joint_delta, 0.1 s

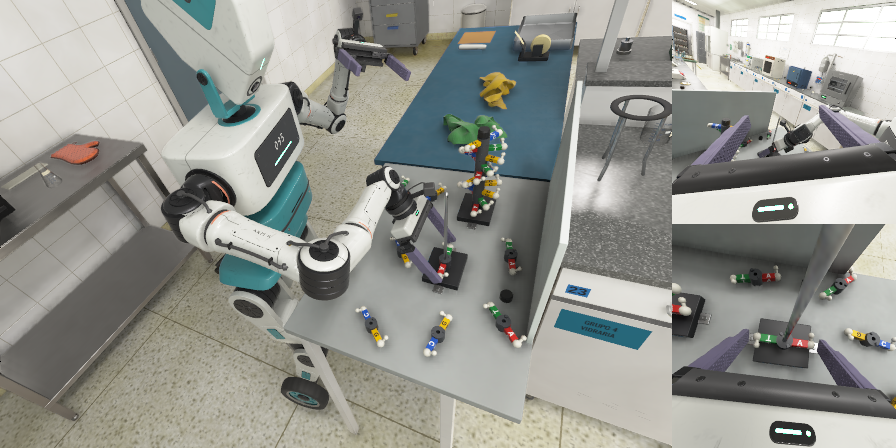R joints 83 15 -98 101 -131 86 100, 522 -31 48, 53 -9 -85, -16 -99 0, 128. L joints 5 47 50 136 -62 74 11, 349 238 417, 58 -81 -7, -73 -56 39, 128. Torso joints 383. Base. Camera 575 -639 780, -34 65 -68, 94 29 -20

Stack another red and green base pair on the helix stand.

R527509511555527536525500 B500500500
